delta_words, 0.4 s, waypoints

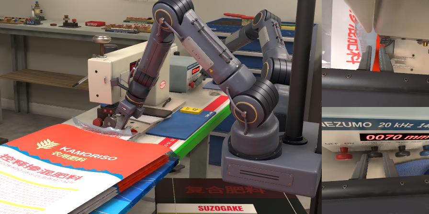R 193 546 2364, -46 81 37, 38 -20 90, 29. L -132 554 1656, -41 89 20, 40 -3 92, 15. Base. Camera 586, 1 28 96, 100 -2 0

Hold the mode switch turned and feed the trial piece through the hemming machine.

R left 2 down 1 tipaway 14 tipright 6 close 8 L right 0 tipaway 0 B500500500
